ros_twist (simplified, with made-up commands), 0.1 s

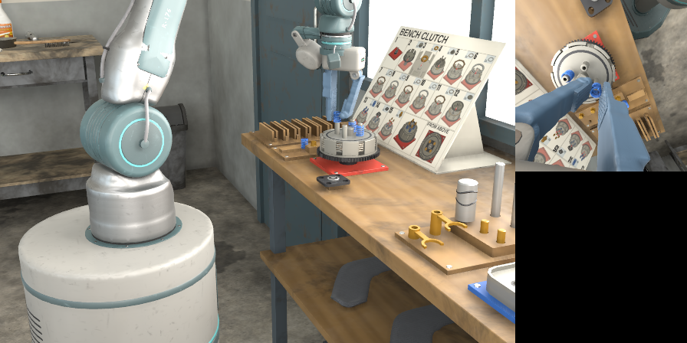R 528 76 107, 0 4 -100, -56 83 3, 16. Base. Camera -291 -1059 437, 46 83 -31, 87 -49 -3

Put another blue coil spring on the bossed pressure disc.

twist: {linear: {x: 0.001, y: -0.001, z: -0.056}, angular: {x: 0.00, y: 0.00, z: 0.00}}
gripper: {position: 0.000}
cmd_vel: {linear: {x: 0.000, y: 0.000}, angular: {z: 0.00}}
